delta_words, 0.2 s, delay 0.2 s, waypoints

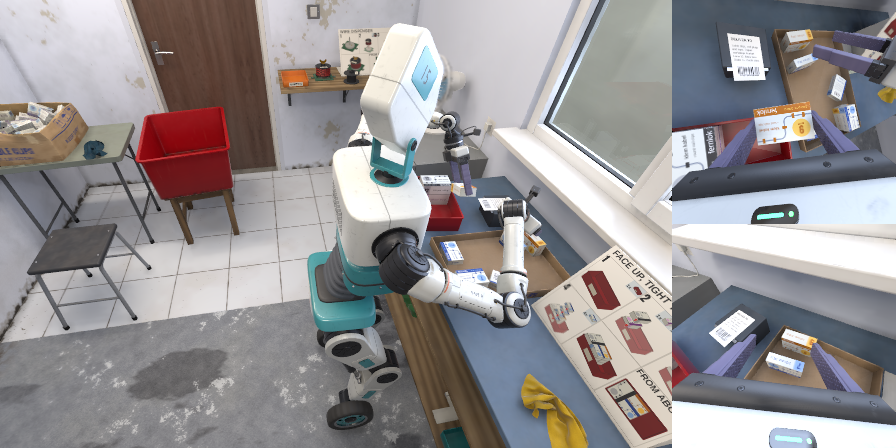R 672 801 883, 57 64 52, 55 17 -82, 102. L 494 777 1040, 31 87 -39, 2 -42 -91, 93. Base. Camera 955, 1 68 73, 100 -1 0

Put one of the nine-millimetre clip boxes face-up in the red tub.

R right 13 down 16 away 3 tipnear 6 cw 6 tipleft 4 open 5 L left 8 down 12 away 16 tipaway 9 close 10 B500500500
